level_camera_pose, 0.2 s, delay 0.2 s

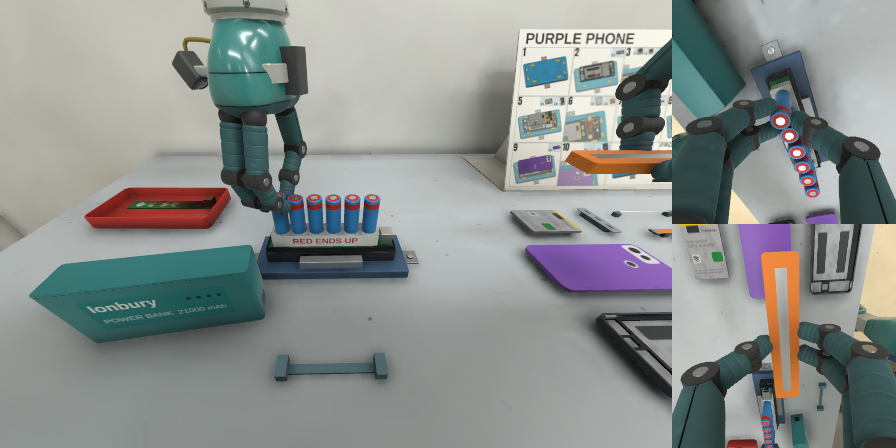R 263 66 176, -1 100 -1, 2 -1 -100, 18, tips 0 -17 145, 12 18 146, -12 18 146. L -64 131 221, 0 100 -2, 37 2 93, 9, tips 0 13 145, 12 -14 146, -12 -11 146. Base. Head 0 38. Camera 237, 0 62 79, 100 0 0
R566517294499600499502499400018t500500500i500500500m500500500 L484533305500600498537502593009t500500500i500500500m500500500 B500500500 E500500

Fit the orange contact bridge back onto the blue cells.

R566517294499600499502499400004t500532482i500478491m500476490 L484535305500600498537502593000t500495498i500505499m500504499
